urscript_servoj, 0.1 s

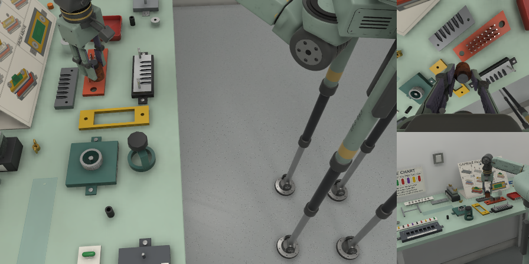R joints 37 106 -77 86 -75 104 -100, 761 74 111, 0 0 -100, -47 -88 0, 34. Torso joints 618. Base. Camera 469 709 759, 4 -58 -82, -100 -7 0
servoj([0.6460, 1.8436, -1.3399, 1.4955, -1.3087, 1.8138, -1.7375])
rq_move(182)
set_torso([0.618])
set_base([0.000, 0.000, 0.0000])

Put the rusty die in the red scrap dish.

servoj([0.7482, 1.8376, -1.3334, 1.4850, -1.3175, 1.8226, -1.7540])
rq_move(255)
set_base([0.000, 0.000, 0.0002])
